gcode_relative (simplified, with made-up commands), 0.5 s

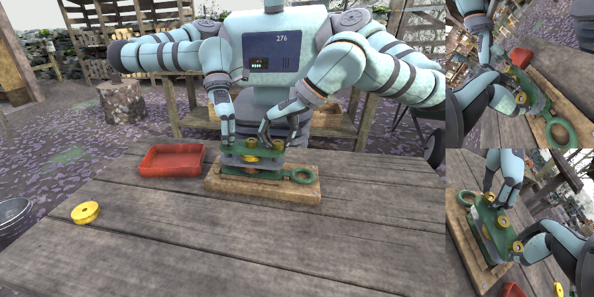R 466 -60 121, 0 -1 -100, 93 37 -1, 20, tips 13 24 104, 17 56 105, 3 57 104. L 467 61 120, 0 1 -100, -1 100 1, 20, tips 12 -25 104, 18 -57 105, 3 -58 104. Base. Camera 932 79 377, -82 -27 -50, -28 96 -7

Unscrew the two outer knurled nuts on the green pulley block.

T1 G91 G1 X0.0 Y-1.1 Z0.2 A-0.1 B0.2 C60.1 S5.1
T1 M100 (thumb) -1.0 -5.5 3.4
T1 M100 (index) 0.8 2.6 1.2
T1 M100 (middle) 0.0 0.7 1.1
T2 G91 G1 X0.5 Y-1.0 Z0.0 A0.2 B-0.2 C59.9 S5.2
T2 M100 (thumb) -0.4 1.2 1.1
T2 M100 (index) -0.3 0.7 0.5
T2 M100 (middle) 0.3 0.5 0.1
